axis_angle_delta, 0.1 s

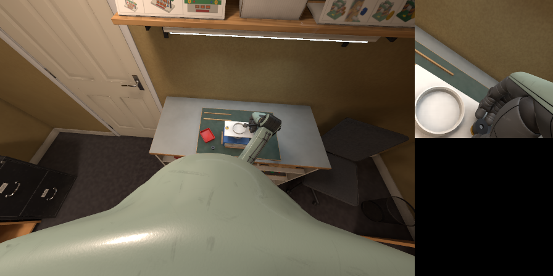R 575 -259 179, 0 0 -100, 99 -14 0, 25, tips 19 34 149, 31 77 149, 8 78 150, -14 51 68. Camera 94 2 915, 47 2 -88, 4 -100 0

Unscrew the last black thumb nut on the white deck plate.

position: 0.1 0.1 0.0; rotation: 0.00 0.00 -1.00 17.5; gripper: 2.5; thumb: 0.0 0.0 0.0; index: 0.0 0.0 0.1; middle: 0.0 0.0 0.0; ring: 0.1 -0.2 0.6
